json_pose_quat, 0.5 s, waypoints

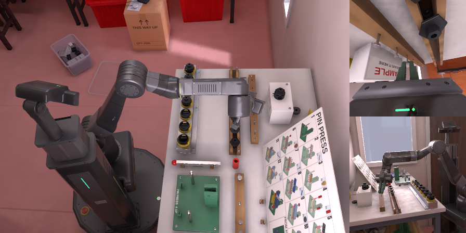R 11 -686 60, 56 -43 -71, 61 79 0, 9. Base. Camera -758 -384 1155, 57 1 -82, -13 -99 -11
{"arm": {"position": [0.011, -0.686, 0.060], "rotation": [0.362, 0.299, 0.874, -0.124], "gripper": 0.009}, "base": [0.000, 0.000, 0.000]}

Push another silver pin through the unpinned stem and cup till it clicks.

{"arm": {"position": [0.015, -0.670, 0.101], "rotation": [0.333, 0.262, 0.900, -0.101], "gripper": 0.000}}
